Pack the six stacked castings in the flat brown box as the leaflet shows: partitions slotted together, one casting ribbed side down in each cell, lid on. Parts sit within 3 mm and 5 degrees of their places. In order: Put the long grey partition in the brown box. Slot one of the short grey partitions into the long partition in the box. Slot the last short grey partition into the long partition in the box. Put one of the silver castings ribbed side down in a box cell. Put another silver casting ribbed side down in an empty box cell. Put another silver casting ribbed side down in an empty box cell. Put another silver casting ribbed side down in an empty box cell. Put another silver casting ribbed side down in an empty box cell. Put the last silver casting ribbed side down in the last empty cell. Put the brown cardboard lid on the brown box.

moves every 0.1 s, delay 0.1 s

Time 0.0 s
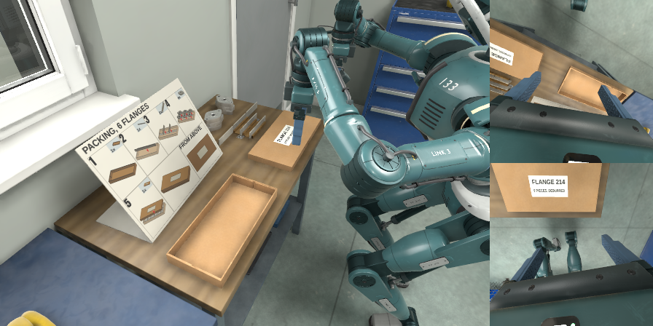C539 R575615501500600500523500597110e613593557 L534613419500600500477500403110e554590355

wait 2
R501501498498500500500
R502501495496501499500
R504502492494502498500
R505503489491502497500e506501504
R506502486488503496500e508500506
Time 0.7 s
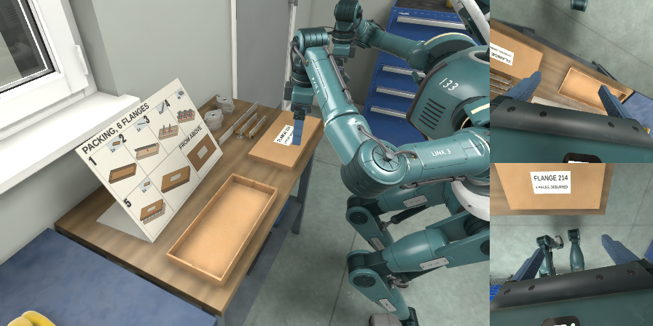C539 R576616498502600493525507597110e615594558 L534613419500600500477500403110e554590355

R508501482485504495500e509502506
R509499479483506493500e509503506
R509495477481507492500e511502507
R509491475478509491500e513504507
R509487474476511490500e516505508
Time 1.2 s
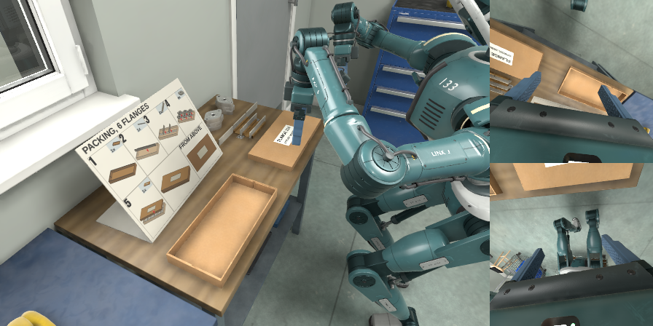C539 R580615487511591461538533587110e621595561 L534613419500600500477500403110e554590355

R507481474474513489500e519505509
R503475475472515487500e519504508
R499469477470518484500e519505507
R493463482469520482500e522505508
R486458490469522481500e522504507
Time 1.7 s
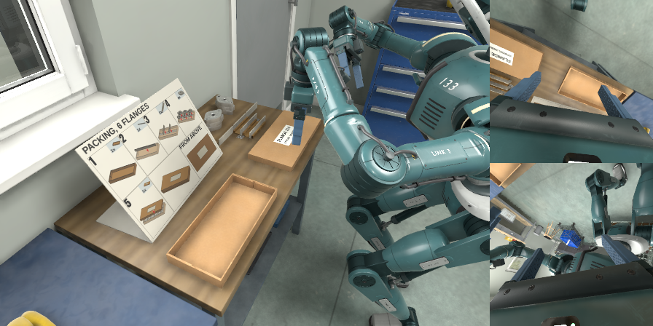C539 R582602473510555417570555546110e631598565 L534613419500600500477500403110e554590355

R478455499468524479500e524503507
R470456509467526476500e525502506
R462458521466528474500e525501505
R457464534466530473500e527500504
R453473547466531471500e529501504
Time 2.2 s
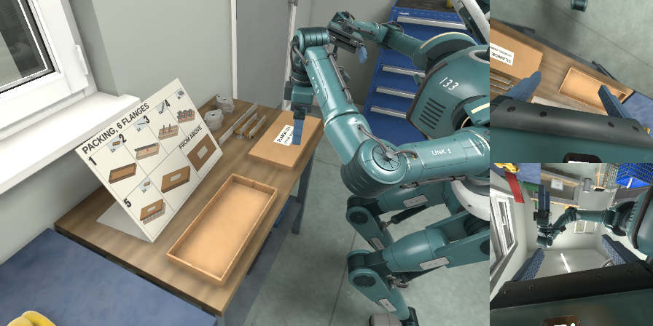C539 R566578478474498403594523474110e645599568 L534613419500600500477500403110e554590355

R453485558467531470500e528498503
R453500569467532468500e527497502
R459514577467533467500
R468528582468533466500
R480541583469533466500
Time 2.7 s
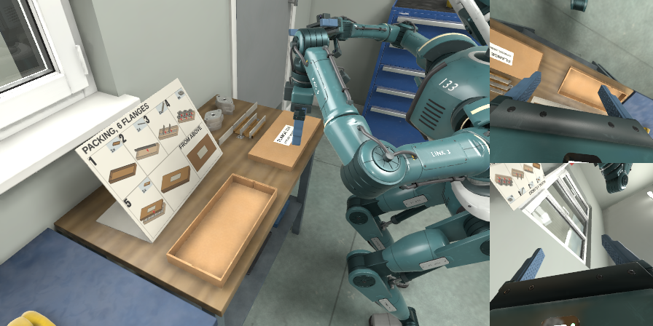C539 R540579520412485455543436437110e660597568 L534613419500600500477500403110e554590355

R494552580470532466500
R508563577470532465500
R522566571473532467500
R535563570477533468500
R546556570481532470500
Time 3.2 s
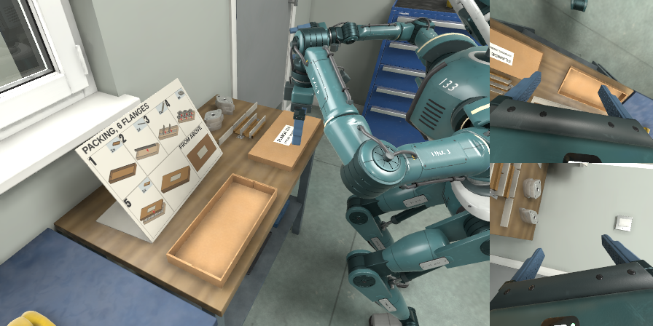C539 R548612562407536511462409482110e674593566 L534613419500600500477500403110e554590355

R556548567484531472500
R564541557485529473500
R568534545485526474500
R568527533485523476500
R566521521485520478500
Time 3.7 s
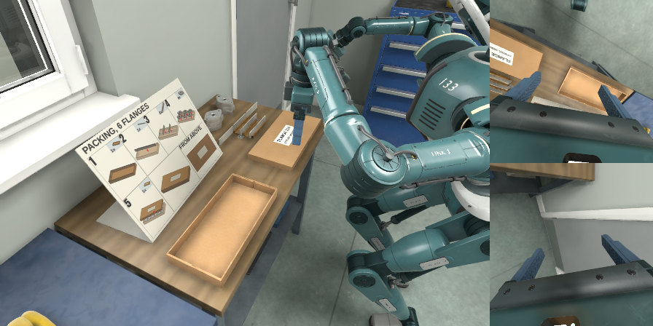C539 R580632589445578531429437532110e686586561 L534613419500600500477500403110e554590355

R563515512485518480500
R557510505486515483500
R551506500487513485500
R544502496488511487500
R538499494488509489500
